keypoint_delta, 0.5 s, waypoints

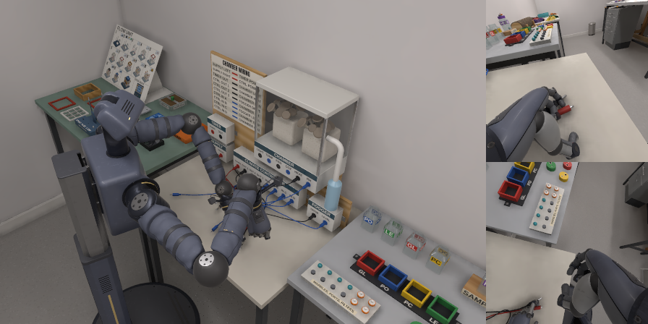R 66 1074 1027, -8 85 51, 42 50 -76, 9, tips 18 30 106, 18 64 108, 7 43 74, -10 40 66, -22 39 60. L -41 1330 1187, -25 90 -37, -82 0 57, 36, tips 17 -12 112, 16 -82 113, 6 -43 74, -10 -40 66, -22 -39 59. Base. Camera 2133, 1 61 79, 100 -1 0

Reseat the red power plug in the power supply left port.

R501500501498498503502502497t500501500i500500500m500500500r500500500l501501500 L502507504522500483477500515t500477494i503523492m500500497r500500497l501499497 B500500500
